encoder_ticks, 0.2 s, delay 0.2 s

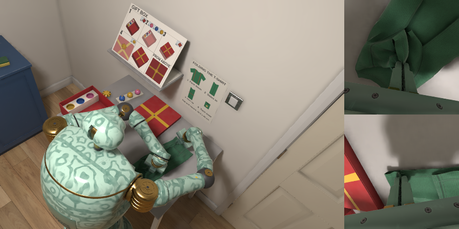R joints 86 36 -88 79 112 -70 74, 603 -149 803, 11 40 -91, -25 -88 -41, 3. L joints 104 -23 -111 82 -115 97 -96, 345 -131 812, 5 21 -98, 18 -96 -19, 3. Torso joints 242. Base. Camera -244 -407 2097, 59 24 -77, 55 -82 16
3028,2463,1049,2947,3326,1246,2886,3,3230,1786,786,2983,744,3155,960,3,242,0,0,2048

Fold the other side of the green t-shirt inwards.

3038,2456,1041,2946,3324,1229,2898,14,3231,1783,784,2982,742,3154,963,14,242,0,0,2048
